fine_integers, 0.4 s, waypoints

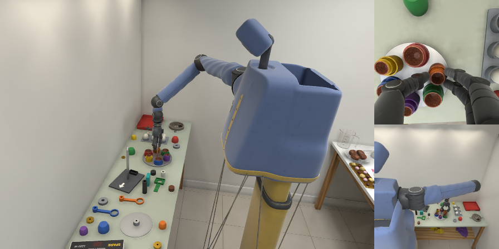R 568 -598 847, 0 0 -100, -21 -98 0, 31, tips 0 -27 177, 15 26 178, -15 27 178. Base. Camera 406 1218 1979, -3 -89 -46, -100 -1 8
56755,-59822,84669,31222,-3268,57,3113,0,-2712,17662,1517,2647,17801,-1517,2655,17803,0,0,0

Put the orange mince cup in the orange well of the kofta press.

56749,-59822,84662,31217,-3266,32,3636,0,-3029,17679,1517,2989,17813,-1517,2956,17829,0,1,-1
